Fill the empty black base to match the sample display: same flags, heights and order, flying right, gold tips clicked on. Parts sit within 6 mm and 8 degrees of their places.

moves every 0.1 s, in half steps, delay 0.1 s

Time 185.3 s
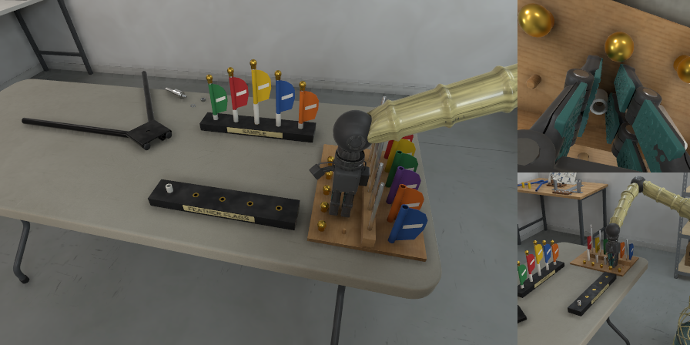C542 R548656387500600500523500597016e656553365

R500492500
R498482499
R498466499e508494494
R498448499e511488491
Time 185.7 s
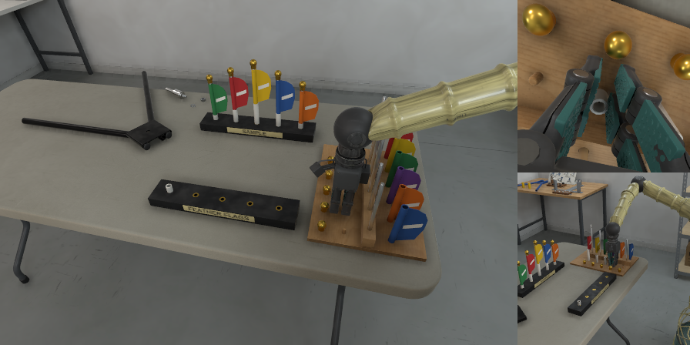C542 R548653387500600500523500597016e657552364

R490428499e504474490
R473416500e487464494
R448426499e461462505
R426448499e435464517
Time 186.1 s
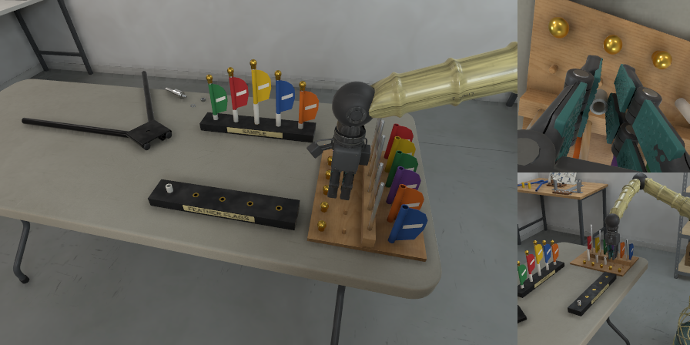C542 R544638387500600500523500597016e657548362

R411480499e414472526
R403504498e404484531
R405520499e404494531
R406530501e406502529
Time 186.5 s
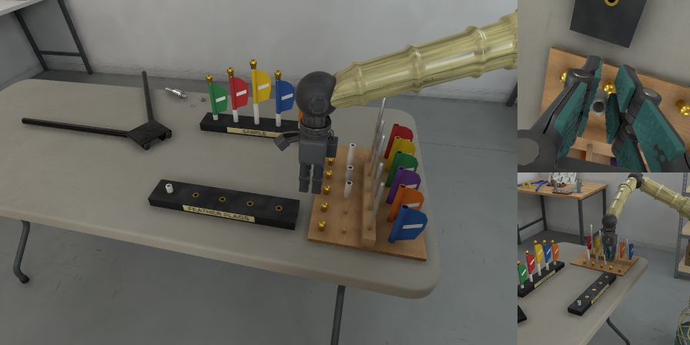C542 R525635387501600500523500597016e640542367

R416542499
R429550499
R455546500
R480538501
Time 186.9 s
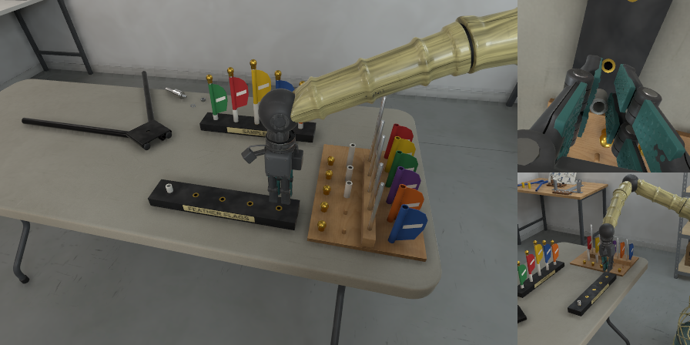C542 R508644387501600499523500597016e621543373

R497522500
hold
hold
R490506505
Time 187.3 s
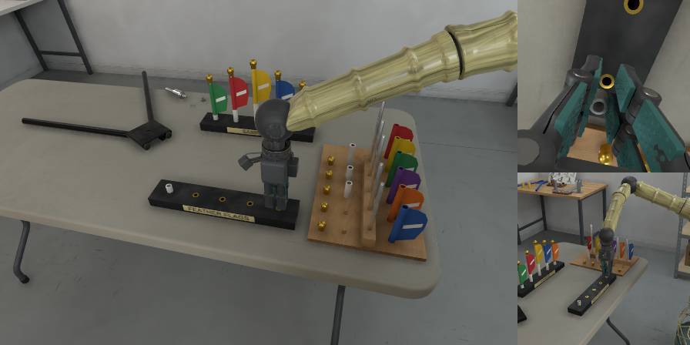C542 R507648387500600500523500597016e618545374

R484514512
R485520511
R493518505
R500512500
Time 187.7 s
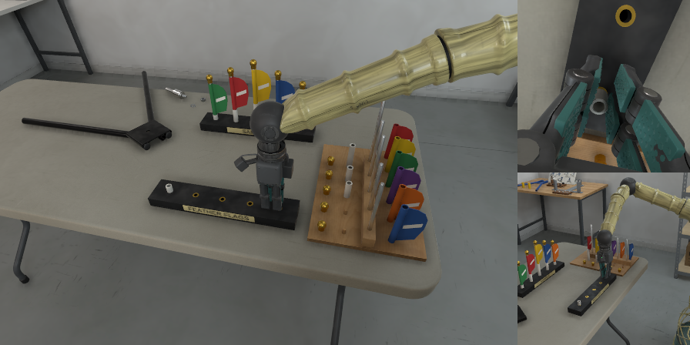C542 R505651389500600500523500597016e614547375

R501504498502500501518
hold
hold
hold
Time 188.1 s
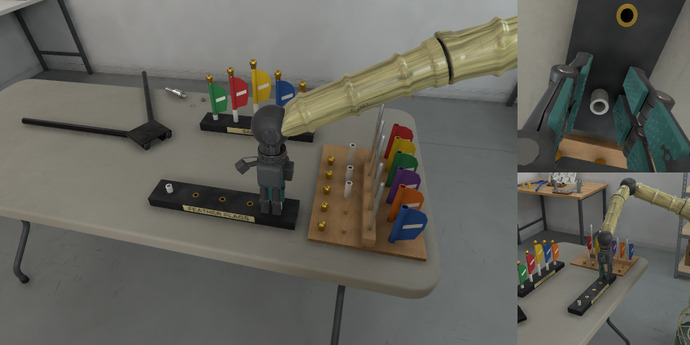C542 R505652389500600500523500597034e614547375

R500496500
R500474500
R500448500
R509424502
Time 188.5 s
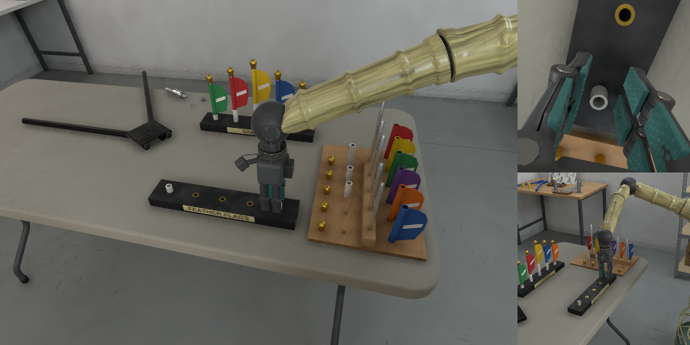C542 R505648389500600500523500597034e615546375

R523416504
R545424513
R565438520
R582456524
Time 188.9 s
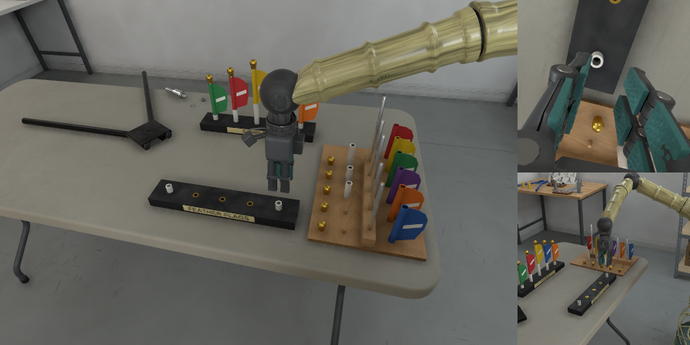C542 R512632391500600501523500597034e623540371

R590474525
R591494526e582520482
R591510526e580528482
R590526525500500497500e574530482
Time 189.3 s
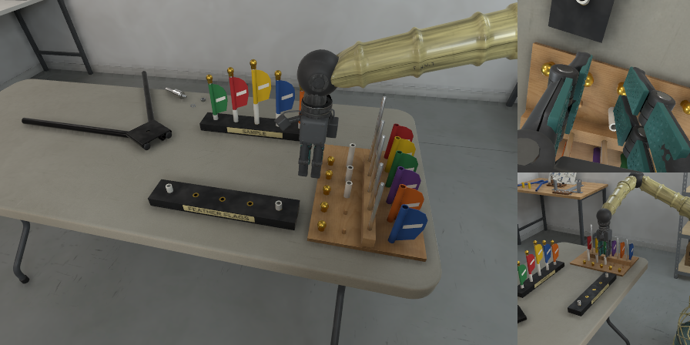C542 R531628397499600500523500597034e641541367

R585536524
R575550523
R561556519
R538550512
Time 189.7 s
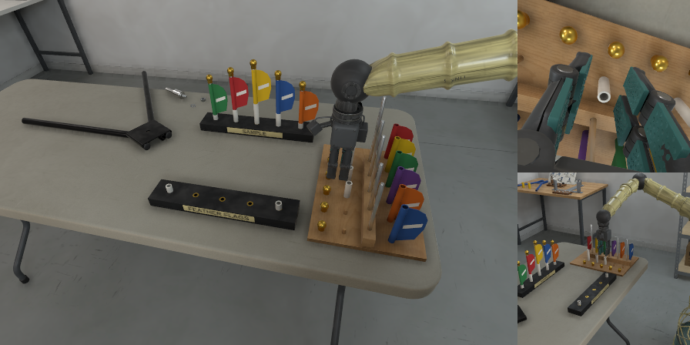C542 R548637402500600500523500597034e656548363

R516536503
R501520498
hold
hold
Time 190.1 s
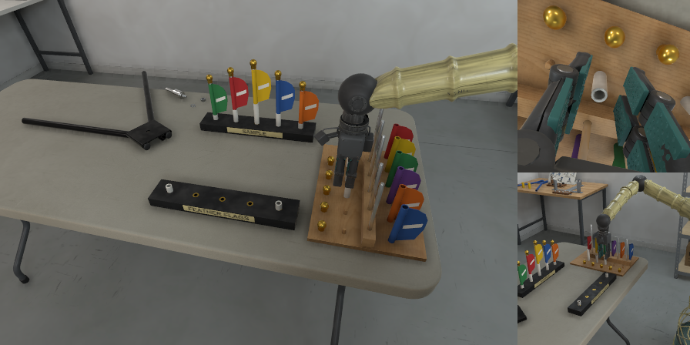C542 R551644403500600500523500597034e659551363

hold
R500514500
R500528500
R501532498
R500526497
